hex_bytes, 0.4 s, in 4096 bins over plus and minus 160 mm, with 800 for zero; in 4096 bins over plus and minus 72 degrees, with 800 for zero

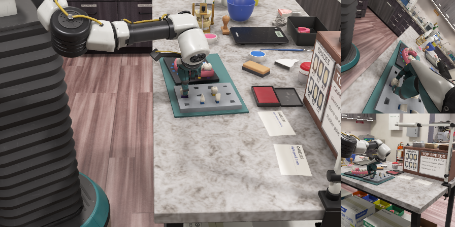R 49 655 1161, 4 100 5, -9 -5 99, 8, tips 15 31 124, 15 64 125, 7 44 68, -9 40 60, -21 39 54. Base. Camera 706, 1 54 84, 100 -1 0

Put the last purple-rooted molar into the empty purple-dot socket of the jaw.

7ED8185D9800800800FFF8008008008008008008018017D880180B7ED7FC80C7F3800800800
